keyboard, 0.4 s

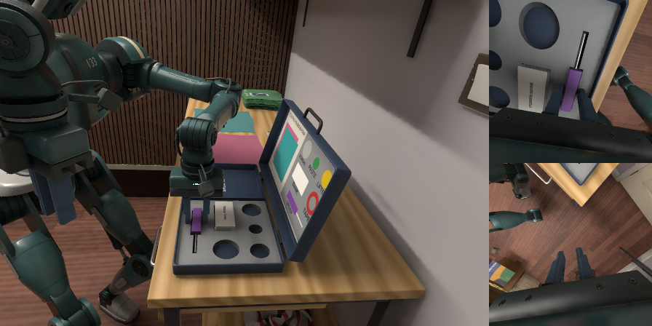R -222 255 312, -1 100 0, 87 1 -49, 22. L -73 442 541, 0 100 -1, -99 -1 -10, 29. Base. Camera 474, 4 47 88, 100 -8 0

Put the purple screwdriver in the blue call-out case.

L> a1 r24 w3 x2
